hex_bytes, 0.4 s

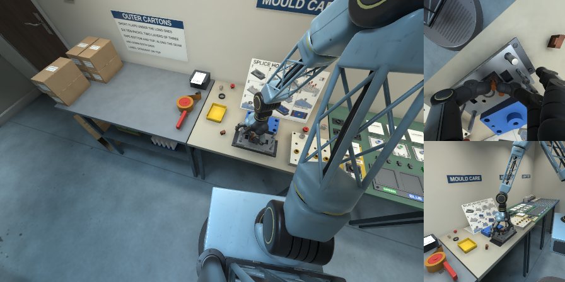R 218 750 474, 0 100 1, -53 -1 85, 8, tips 0 -18 156, 30 94 176, 0 13 160, -30 96 176. Base. Camera 788, 0 86 52, 100 0 0

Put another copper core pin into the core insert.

7FE7FF750800800800EEB8007CC80D800800800800861828800800800800800800
